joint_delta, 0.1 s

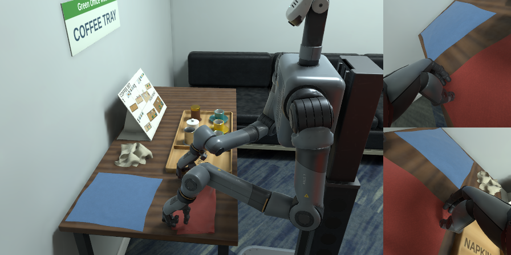R joints 6 11 -46 103 -6 -82 48, 452 -22 21, -21 -1 -98, 98 3 -21, 26, tips 17 25 124, 25 68 125, 6 68 125, -13 40 67. L joints -10 15 -18 114 3 -76 22, 450 221 20, -20 -2 -98, -98 -3 20, 26, tips 17 -25 123, 25 -68 124, 6 -68 124, -13 -40 67. Torso joints 732. Base. Camera 260 1018 868, 15 -86 -49, -99 -16 -2

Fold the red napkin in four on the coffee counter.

R498498497501497498502501t500500500i500501499m500500501r500500500 L493503502504502500497499t500500500i500499501m500500500r500500500 B500500500
